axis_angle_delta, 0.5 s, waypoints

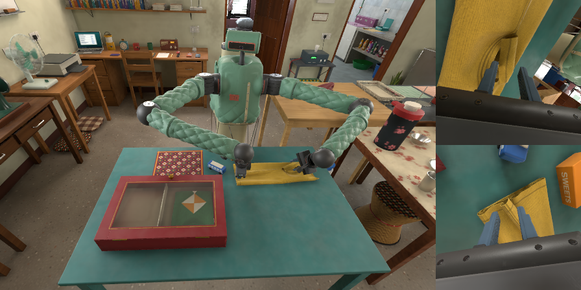R 728 -70 50, -34 6 -94, -93 13 34, 32. L 682 230 53, -59 -21 -78, -73 -27 63, 36. Base. Camera 1438 -239 813, -77 6 -63, 5 100 3

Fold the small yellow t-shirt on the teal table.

right position: -0.6 0.0 -2.0
left position: -1.2 -0.9 -1.7; rotation: -0.75 0.33 -0.57 0.3
base: 0.0 0.0 0.0
